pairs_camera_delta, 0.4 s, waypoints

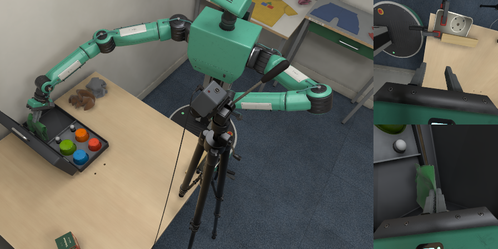R -785 -24 1492, -41 84 37, -41 19 -89, 3. L 130 -3 1465, -27 51 82, -53 63 -57, 43. Base. Camera 1418, 11 -58 -81

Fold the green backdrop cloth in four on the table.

R: position x=+6 y=-1 z=+15 rotation rx=-0.1 ry=-0.1 rz=+0.1 grip=+1 | L: position x=+0 y=+0 z=+0 rotation rx=+0.0 ry=+0.0 rz=+0.0 | base forward=+0 left=+0 turn_left=+0.0
